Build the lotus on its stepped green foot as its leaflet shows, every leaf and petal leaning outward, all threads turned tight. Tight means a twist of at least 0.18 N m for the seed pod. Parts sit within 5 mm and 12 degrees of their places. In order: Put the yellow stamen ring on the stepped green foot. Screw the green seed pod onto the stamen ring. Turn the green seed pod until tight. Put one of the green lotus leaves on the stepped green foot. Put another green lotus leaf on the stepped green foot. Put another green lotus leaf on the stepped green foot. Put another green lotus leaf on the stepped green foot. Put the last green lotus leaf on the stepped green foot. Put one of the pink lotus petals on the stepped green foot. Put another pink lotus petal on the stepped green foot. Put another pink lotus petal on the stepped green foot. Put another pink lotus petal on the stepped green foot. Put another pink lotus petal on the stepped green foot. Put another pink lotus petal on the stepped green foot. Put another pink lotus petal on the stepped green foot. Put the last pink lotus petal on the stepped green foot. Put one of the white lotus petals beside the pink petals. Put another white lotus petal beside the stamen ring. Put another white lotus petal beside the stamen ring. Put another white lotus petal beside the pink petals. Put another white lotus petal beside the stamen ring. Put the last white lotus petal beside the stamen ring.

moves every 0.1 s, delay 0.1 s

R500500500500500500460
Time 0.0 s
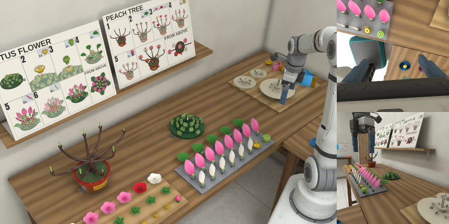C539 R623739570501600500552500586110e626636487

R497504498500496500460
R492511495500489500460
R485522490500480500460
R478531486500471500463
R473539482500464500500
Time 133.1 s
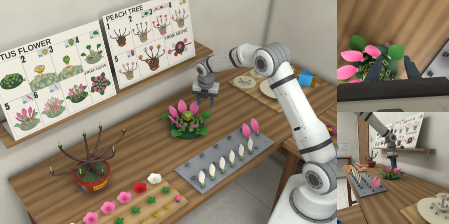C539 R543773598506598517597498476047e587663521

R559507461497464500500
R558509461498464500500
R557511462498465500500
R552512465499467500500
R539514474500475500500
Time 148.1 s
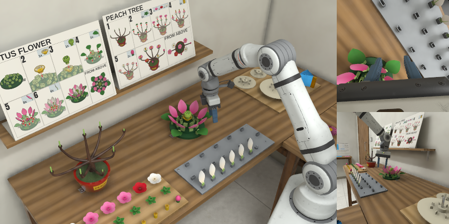C539 R552772572516598492526489404047e586660516

R530501478493447506500
R530502478494447506500
R530503479494447506500
R530504479495448506500
R530505479495447506500
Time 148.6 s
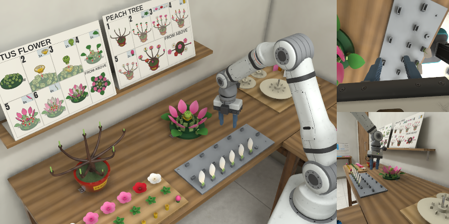C539 R567773561511599494592487463047e596651508

R529505479496447506500
R529506479496447506500
R529508479497448505500
R528510480497449505500
R523511484498459504500
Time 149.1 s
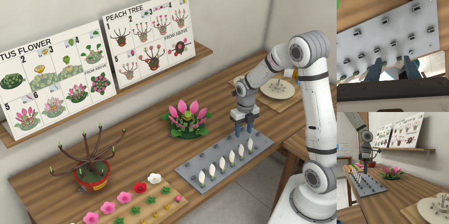C539 R581776551506600495587497550047e604645502

R516512489499472503500
R507508495500486501500
R502504498
hold
R500500500500500500500
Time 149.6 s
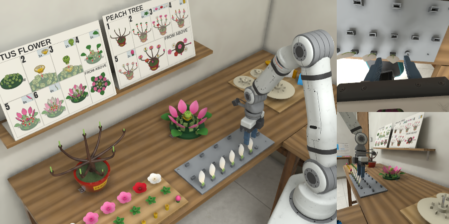C539 R587780547504600495564501577047e607644502

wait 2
R500506500500500500497
R501513499501500501500
R501517499
R501514499501500501497
R500509500500500500500
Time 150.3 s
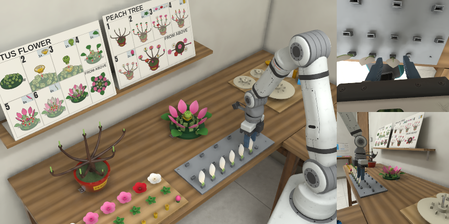C539 R587785546503600496564501577042e606645505

R500504500500500500497
hold
hold
hold
hold
hold
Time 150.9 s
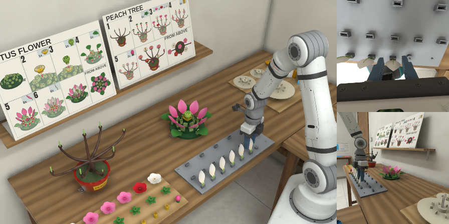C539 R587787546503600496564501577038e605647507

R500499500500500500497
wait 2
R500500500500500500497
hold
R500500500500500500497
hold
R500500500500500500497
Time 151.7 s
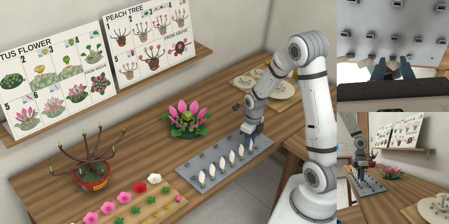C539 R587786546503600496564501577031e605647506

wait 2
R499494501500501500500
R498484501500502500500
R492476505501512500500
R482474511501528499500
R472477517501543499500
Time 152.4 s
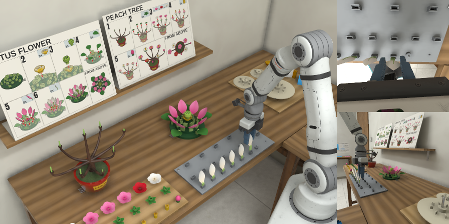C539 R585780548503600497572500569031e606644503

R467480520502552499500
R466483520502556499500
R465485521502557499500
R465487522502557500500
R465488522502557500500
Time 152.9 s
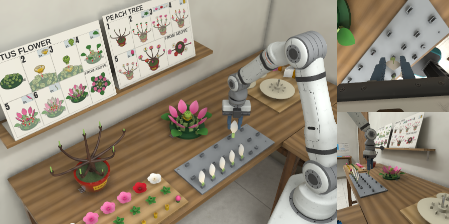C539 R568771558503600498599497486031e602645502

R465490521502557500500
R465492521501557500500
R465493521501557500500
R465494521502557501500
R465497521502557501500
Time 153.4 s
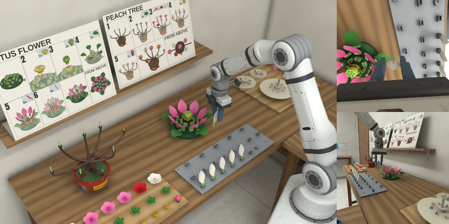C539 R551766568501600499544498410031e594651507

R465500521501557501500
R466506522501556501500
R466512521501555501500
R472519516501545501500
R483524511501529500500
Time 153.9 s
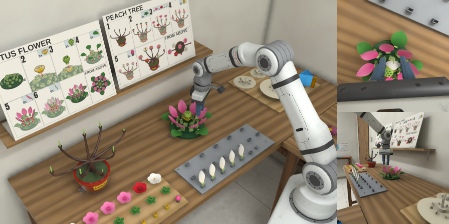C539 R534769579500600501452500413031e584660515

R493521505501514500500
hold
R500502500500501501500
R500499500
hold
